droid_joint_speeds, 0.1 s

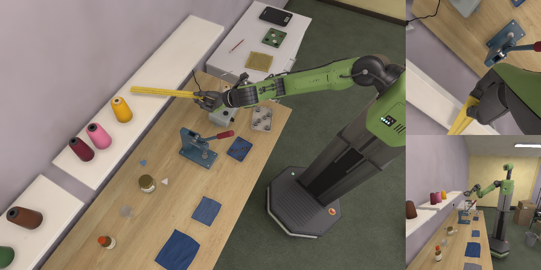R joints 27 44 107 -103 -131, 523 -546 1334, 51 -86 0, -2 -2 -100, 0, tips 14 39 123, 21 52 125, 4 50 124, -10 43 56. Torso joints 933. Camera 881 -30 2124, -29 -40 -87, -78 62 -2

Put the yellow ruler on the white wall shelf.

[0.07, -0.02, -0.16, 0.11, -0.05, 1.00, 0.000, 0.000, 0.000, 0.000, 0.000, 0.000, 0.000, 0.000, 0.000, 0.000, 0.000, 0.000, 0.000]
